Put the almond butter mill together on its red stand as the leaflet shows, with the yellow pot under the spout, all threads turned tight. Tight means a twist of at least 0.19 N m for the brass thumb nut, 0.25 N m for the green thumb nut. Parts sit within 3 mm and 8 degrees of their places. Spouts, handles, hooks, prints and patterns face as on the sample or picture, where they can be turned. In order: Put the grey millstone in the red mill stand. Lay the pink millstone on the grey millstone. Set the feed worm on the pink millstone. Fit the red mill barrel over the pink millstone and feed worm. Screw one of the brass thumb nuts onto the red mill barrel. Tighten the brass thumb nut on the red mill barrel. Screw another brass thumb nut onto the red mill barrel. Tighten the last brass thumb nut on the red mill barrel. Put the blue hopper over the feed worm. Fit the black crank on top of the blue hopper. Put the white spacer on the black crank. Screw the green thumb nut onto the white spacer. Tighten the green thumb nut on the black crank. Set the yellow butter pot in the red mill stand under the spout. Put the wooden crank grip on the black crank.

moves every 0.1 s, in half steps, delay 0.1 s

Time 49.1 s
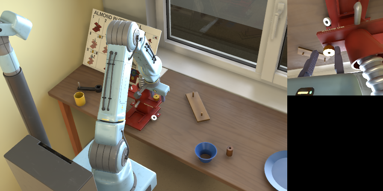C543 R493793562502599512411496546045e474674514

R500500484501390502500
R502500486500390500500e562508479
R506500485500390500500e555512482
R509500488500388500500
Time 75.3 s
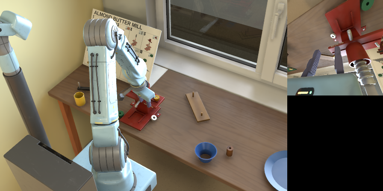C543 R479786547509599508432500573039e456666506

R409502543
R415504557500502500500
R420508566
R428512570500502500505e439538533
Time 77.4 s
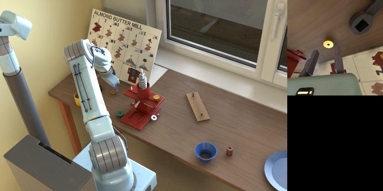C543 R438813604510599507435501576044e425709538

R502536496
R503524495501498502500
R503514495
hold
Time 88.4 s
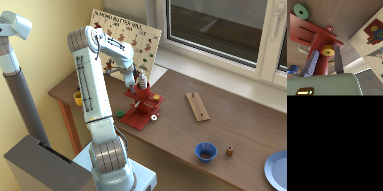C543 R467793584511599506473497596044e437686527

R505500496496534498465
R510500500497588500500e453532514
R513500497498610501500e446542519
R512500496500614500500e455540517
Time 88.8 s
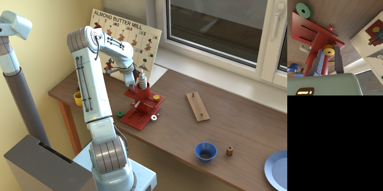C543 R468793584512599501492500600027e433689528

R511500494499614498500
R508500491500614500500
R507500489500614500500
R504500489500614500500
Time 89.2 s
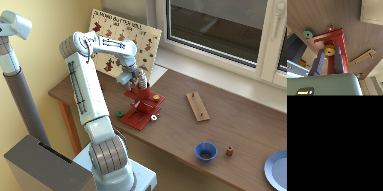C543 R470793582509599491570500571027e425697531

R501500489500614500500
R499500488500614500500
R496500488500614500500
R494500489500614500500
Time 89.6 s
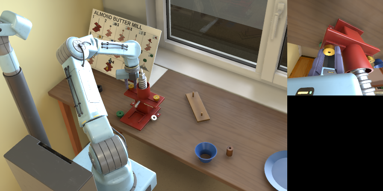C543 R471793579499599488600500493027e420704534

R491500492500614500500
R491500495500606500500
R495500497500566500500e478526502
hold
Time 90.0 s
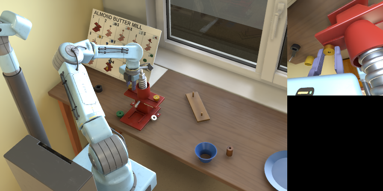C543 R469793577491599492561500421027e414711534

R501500502
hold
R501500502500498500517
R503500500499498498500
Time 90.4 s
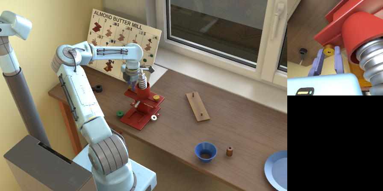C543 R468793577490599493553500415027e412713534

R504500499495488497500
R508500501495448497500
R515500506498410497500
R513500510499392498500
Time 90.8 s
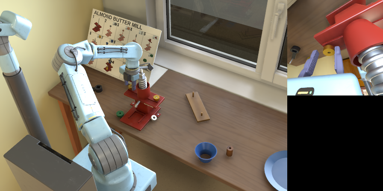C543 R470793577495599488573496432044e414712535

R508500514499390498500
R504498515500390500500
R502498516500390500500
R500500516500390500500
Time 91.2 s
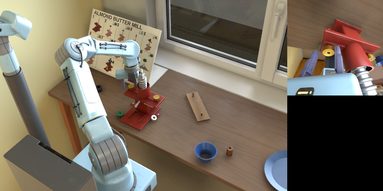C543 R471793580505599488600496508044e419705533

R494500515500390500500
R491500512500392500500
R489500511500390500500
R487500510500392500500
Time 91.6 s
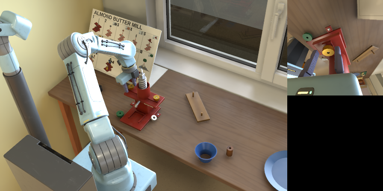C543 R470793583513599496561496579044e424697531

R487498506500392500500
R486498501497392500500
R486500498496398501460
R490502497494428499460
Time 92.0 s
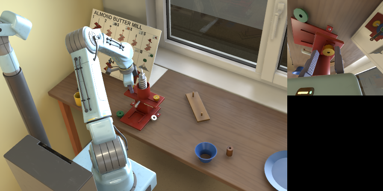C543 R467793584512599505483497598044e434688527

R498502497493470498460
R503500498496532498463
R510500500500588500500
R513500497500610500500e448540518
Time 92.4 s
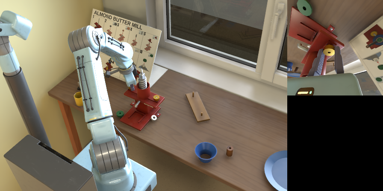C543 R467793584512599502480500598027e436687527

R512500496500616500500
R512500493500616500500
R511500491500614500500
R507500489500614500500
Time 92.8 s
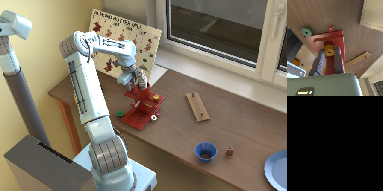C543 R470793582510599492563500578027e426695531

R506500488500614500500
R503500488500614500500
R500500487500612500500
R496500488500614500500
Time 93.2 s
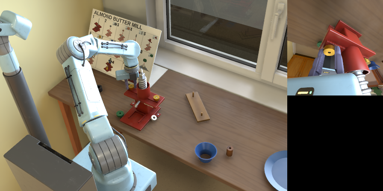C543 R471793580501599488600500504027e421703533

R494500489500614500500
R493500491500612500500
R492500493500606500500
R495500497500566500500
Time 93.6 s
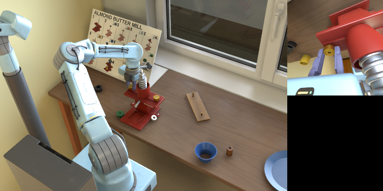C543 R469793577492599491569499427027e415710534

hold
hold
hold
R503500500499496498518
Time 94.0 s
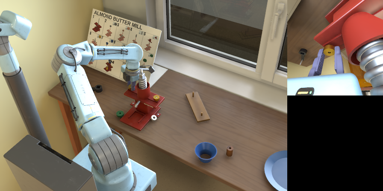C543 R468793577490599493553499415027e413712534

R504500499495488497500
R508500501495450497500e508494501
R512500506498410497500
R513498510499390498500
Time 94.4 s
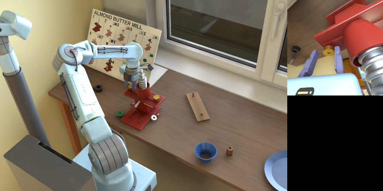C543 R470793577494599489573496431045e414712535

R510498513499390498500
R506500513500390500500
R500500516500390500500
R500500516500392500500
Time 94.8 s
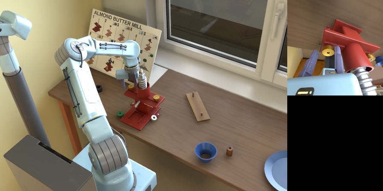C543 R471793580505599488600496508045e419705533

R495500517500390500500
R493500513500390500500
R489498511500390500500
R486498508500392500500
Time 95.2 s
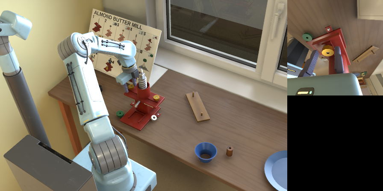C543 R470793583512599496561496579045e424697531

R487500506500390500500
R484500502497390500500
R486500498497398500460
R490500497494430499460
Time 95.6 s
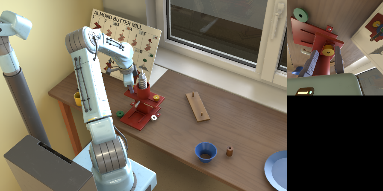C543 R467793584512599505483497599045e433688527

R499500496493470498460
R505502496496532498468
R510502500498586501500
R513502497498612501500
